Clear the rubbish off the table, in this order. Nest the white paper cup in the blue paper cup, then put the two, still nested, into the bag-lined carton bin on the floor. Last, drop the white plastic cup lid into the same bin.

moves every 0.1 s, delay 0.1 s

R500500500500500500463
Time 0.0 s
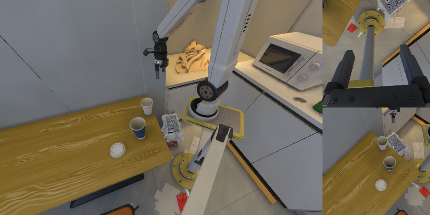C549 R497592398500600500542500591068

R497507498501498501500
R491518495502496501500
R485530491502493502500
R481539489503491504500
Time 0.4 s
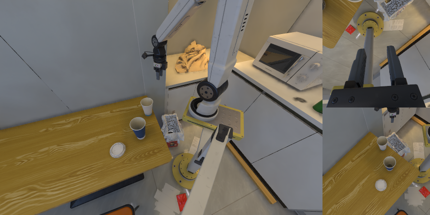C549 R494599396498600502536499593031

R479544487504490505500
R478546486504490505500
R478546486504491505500
R478546487504491505500
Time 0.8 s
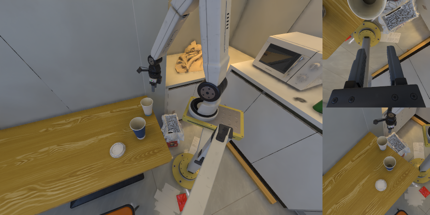C549 R485619391491599507523495597031

R478545487504491506500
R478543487504491506500
R481536489504493506500
R486527492503495505500
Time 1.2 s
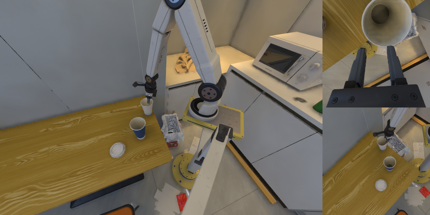C549 R476637386481598511511491599031

R491516495502497503500
R496506497
hold
hold
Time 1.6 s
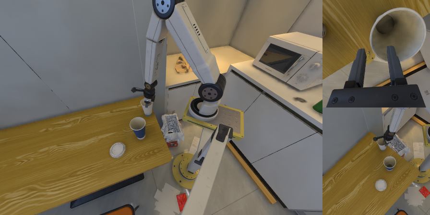C549 R473641384478597512509490599031

R499501500
R497507500
R495512501500499500500
R495513501
R495512500500499500500
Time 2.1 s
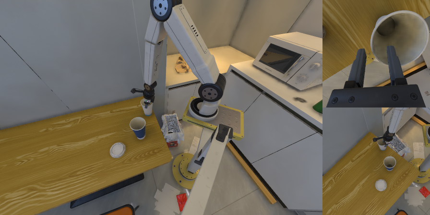C549 R472645384479597512508490599031

hold
R499502500
hold
R500500500500500500469
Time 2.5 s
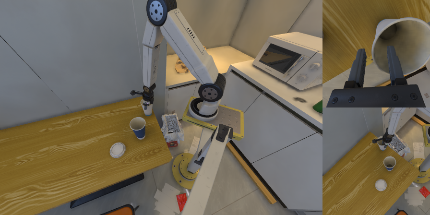C549 R471647384478597512507490599031

hold
hold
hold
hold
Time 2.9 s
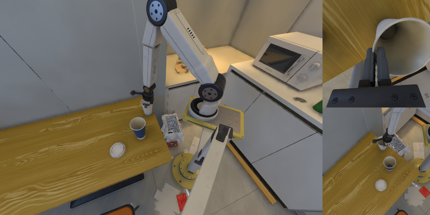C549 R471647384478597512507490599003

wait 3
R500486499
R500470496500499500500
R499458488500496500500
R498453480500494500500
